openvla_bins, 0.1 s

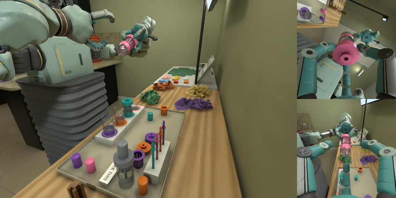R -158 -243 471, 37 -37 85, 81 58 -10, 71, tips 0 -43 146, 38 22 147, -38 22 146. L -84 -283 671, -34 68 -65, 65 -34 -68, 53, tips 0 34 145, 31 -17 146, -30 -17 146. Base. Camera 431, -2 -92 -39

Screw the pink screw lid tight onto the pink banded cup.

128 128 128 128 128 128 129 128 128 128 128 128 128 128 128 128 126 124 119 115 126 133 69 128 128 128 128 128 128 128 128 128 128 128 128
